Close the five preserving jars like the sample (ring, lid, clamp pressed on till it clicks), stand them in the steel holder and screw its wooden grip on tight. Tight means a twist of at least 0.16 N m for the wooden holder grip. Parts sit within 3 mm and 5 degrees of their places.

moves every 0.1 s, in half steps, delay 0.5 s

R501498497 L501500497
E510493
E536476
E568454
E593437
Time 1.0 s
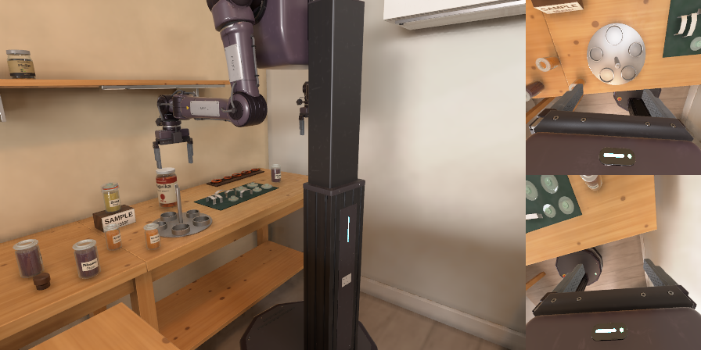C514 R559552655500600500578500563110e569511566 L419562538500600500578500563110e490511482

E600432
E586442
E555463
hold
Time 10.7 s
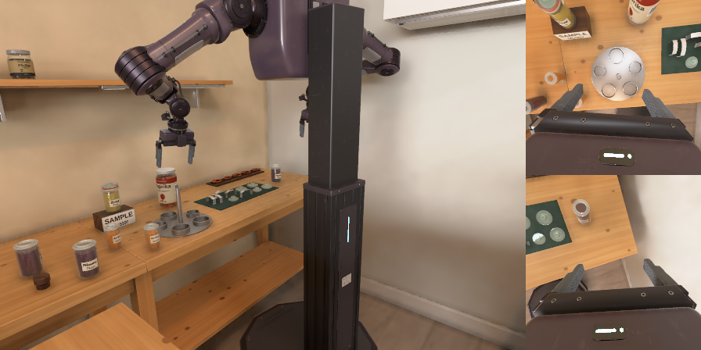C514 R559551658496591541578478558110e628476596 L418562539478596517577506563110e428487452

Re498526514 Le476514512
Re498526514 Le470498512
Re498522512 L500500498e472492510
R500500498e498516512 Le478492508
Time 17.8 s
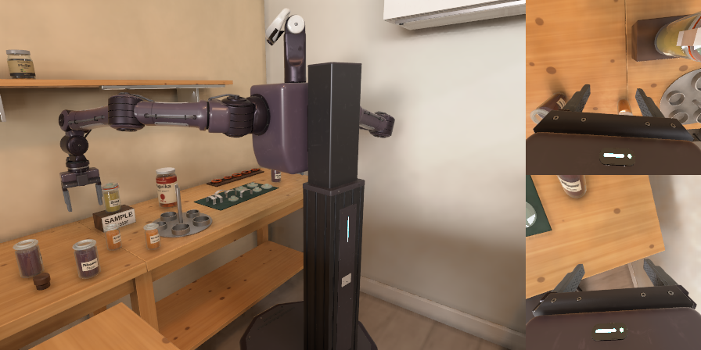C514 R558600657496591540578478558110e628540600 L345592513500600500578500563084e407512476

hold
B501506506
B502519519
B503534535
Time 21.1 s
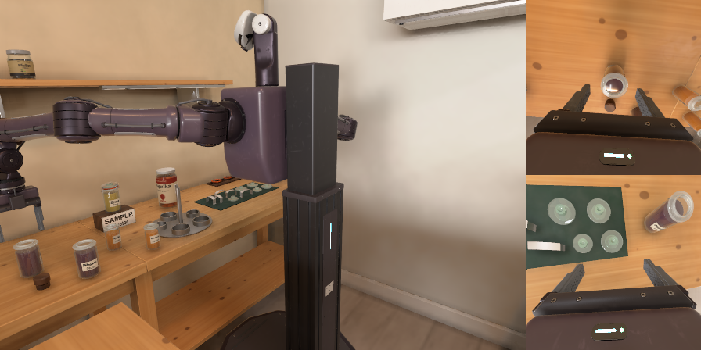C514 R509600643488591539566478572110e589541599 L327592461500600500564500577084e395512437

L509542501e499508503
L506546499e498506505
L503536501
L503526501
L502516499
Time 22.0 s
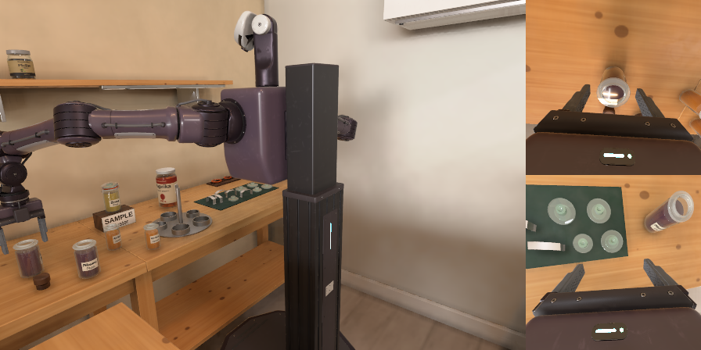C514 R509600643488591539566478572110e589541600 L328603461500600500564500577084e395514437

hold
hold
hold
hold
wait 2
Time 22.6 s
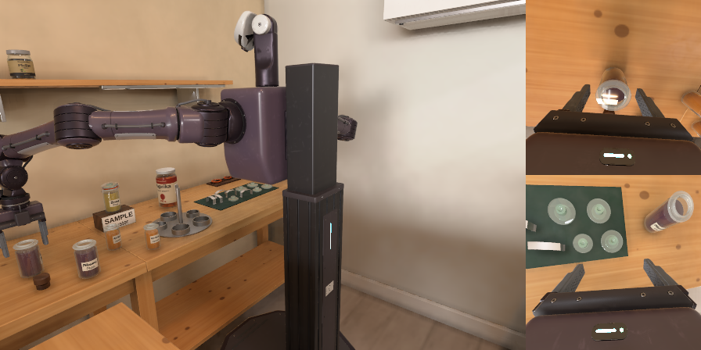C514 R510600643488591539566478572110e589541599 L328604461500600500564500577084e395515437

hold
hold
hold
hold
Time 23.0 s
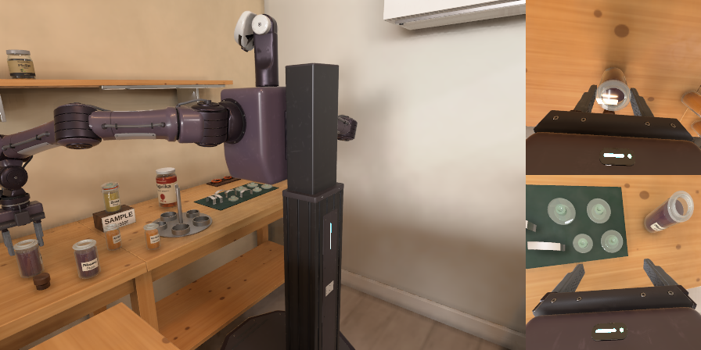C514 R510601643488591539566478572110e589541599 L328604461500600500564500577059e395515437

L501496497
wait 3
L504474500
L510450502
L532440514501504502500
L559442527500510500500e522474456
L581450537500514500500e524476455
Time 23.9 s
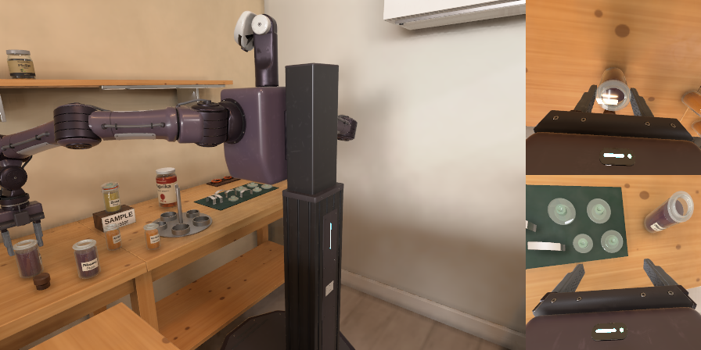C514 R509600643489591539566478572110e589541599 L327604461500600500564500577059e395515437

L591460546500514500500e523478462
L596466546500516500500e522476469
L597466548501516497500e519468479
L597466548501516497500e516466487
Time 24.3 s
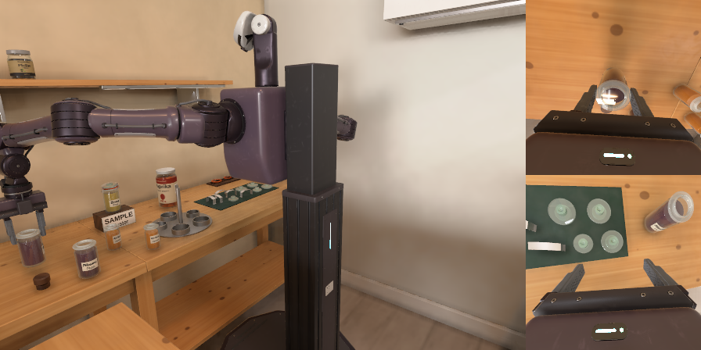C514 R509600643489591539566478572110e589541599 L334593464500600500567500574059e398511430

L595466549500514500500e513464495
L596472551500516500500e507472501
L594478551499516498500e499480509
L593488554499516498500e493480518
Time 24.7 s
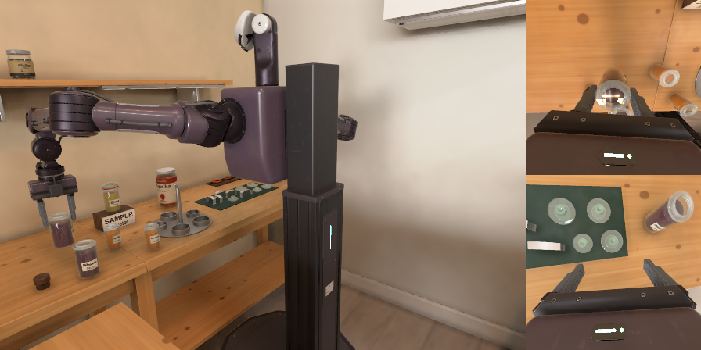C514 R510601643489591539566478572110e589541599 L354586474499600500575500566059e404506422

L594494558501516497500e489476526
L593498560501516497500e486468539
L591498561500516500500e484462550
L590498564500516500500e483458562
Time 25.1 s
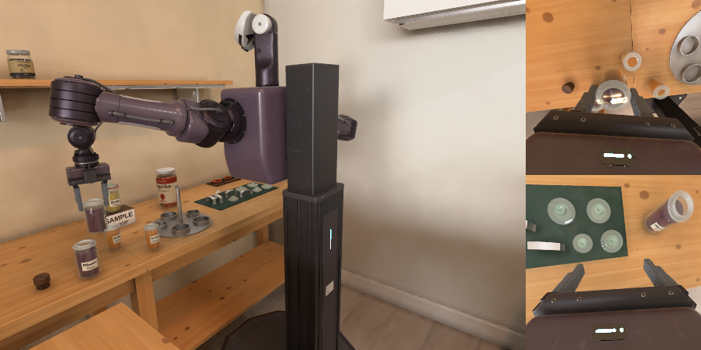C514 R510601643489591539566478572110e589541600 L374580485499600500582501557059e406501421

L589500566499518498500e480460576
L586504568501518497500e484460585
L584508571501516497500e486464595
L583512571502516499500e489472607
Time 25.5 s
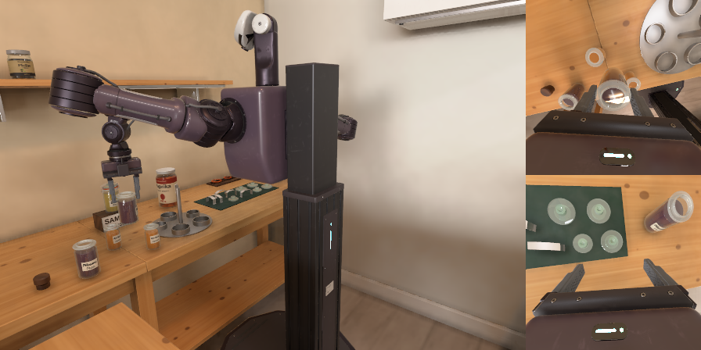C514 R510601643489591539566478572110e589541600 L394580499499600500589501546059e403494428

L582518574500516500500e491482617
L580520575499516498500e501486619
L578518575501516497500e511492617
L576518576502516499500e517500617
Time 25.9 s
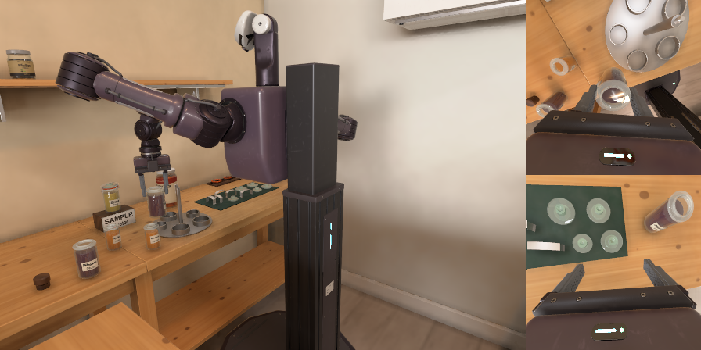C514 R510601643489591539566478572110e589541600 L412581514499600500594501535059e400486446

L574518577502516499500e525506615
L573518580502518499500e532510610
L571518579502516499500e540514605
L571518579502516499500e547518600
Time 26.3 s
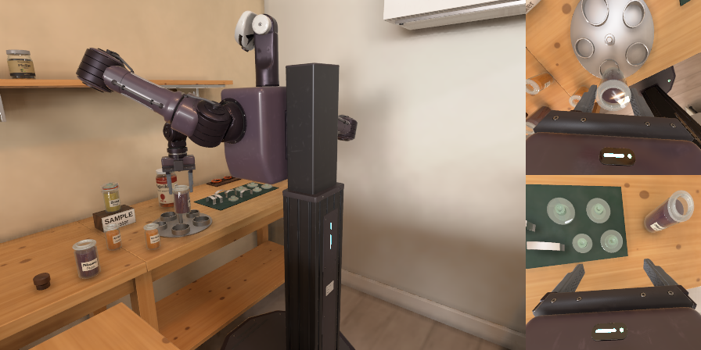C514 R510601644488591539566478572110e589541600 L429585530499600499597501523059e400482471

L569516579500516500500e553520593
L565516577500514500500e558520584
L560514570502514499500e556518570
L548510556502512499500e549516553
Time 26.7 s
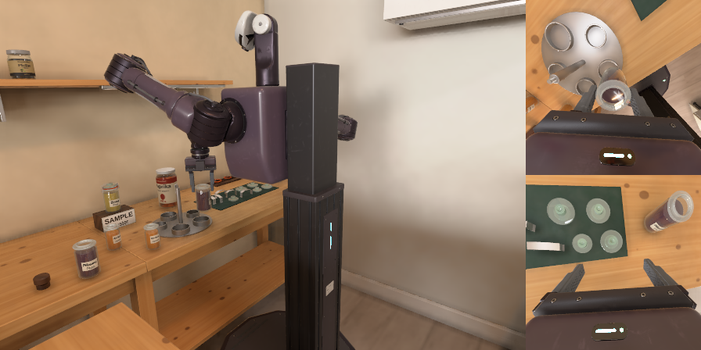C514 R510601644488591539566478572110e589541600 L445590548499600500599501511059e407484496

L534508540502508499500e538514538
L518502521502504499500e522508521
L504498505e509502507
hold
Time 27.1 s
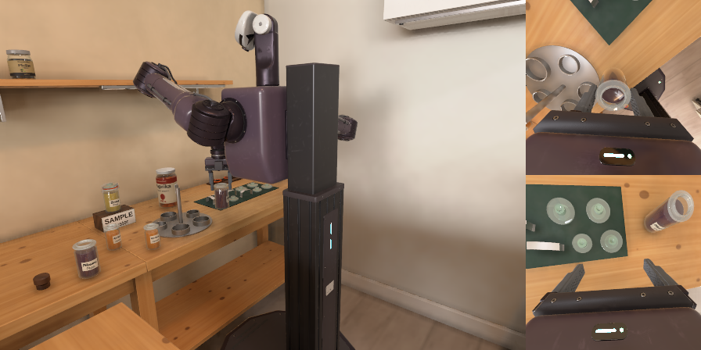C514 R510601644488591539566478572110e589540600 L459594565499600499600501500059e419488514

hold
hold
hold
hold
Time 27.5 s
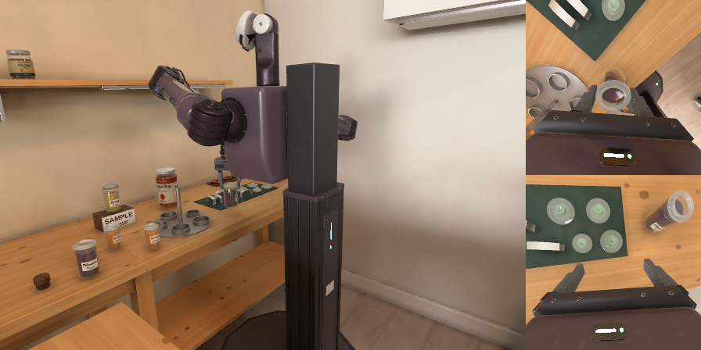C514 R510601644488591539566478572110e589541600 L464595571500600500600500496059e424490519

hold
L498498496
L497498497
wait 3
L500512496
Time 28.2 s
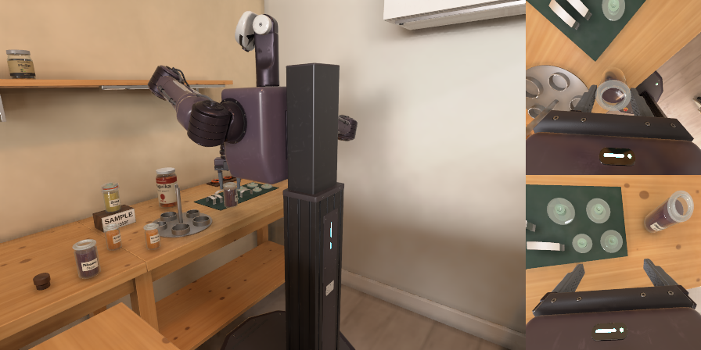C514 R510601644488591539566478572110e589541600 L463596571500600500600500496059e424490519

L502528495
L503530497
L501524497
L498516496
L499510498499500498500
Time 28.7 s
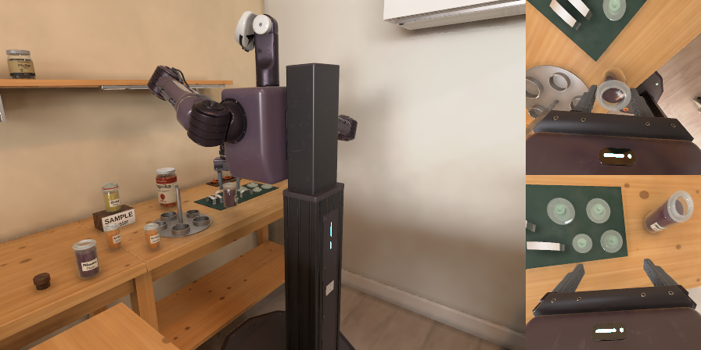C514 R510601644488591539566478572110e589541600 L463596571500600500600500496059e423491519

hold
L501498497500500500500
hold
hold
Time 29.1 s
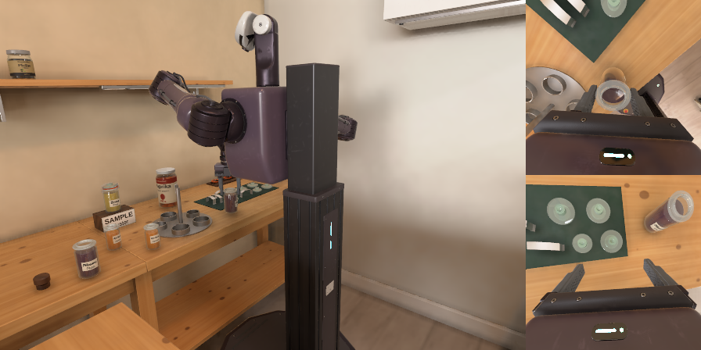C514 R510601644488591539566478572110e589541600 L463603571500600500600500496059e423495521

L501500497500500500514
hold
hold
hold
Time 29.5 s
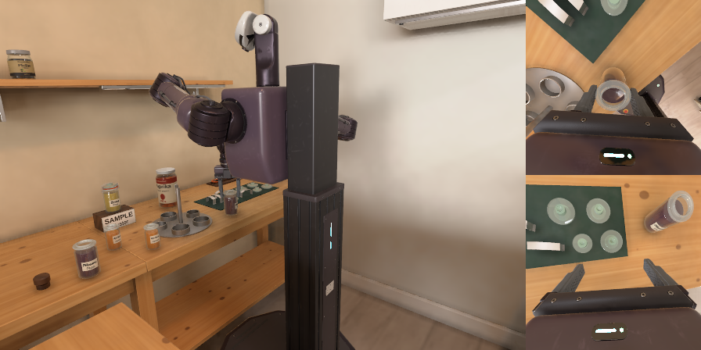C514 R510601644488591539566478572110e589541600 L463604571500600500600500496059e423495521

hold
hold
L500494496
L498474496
L499450498
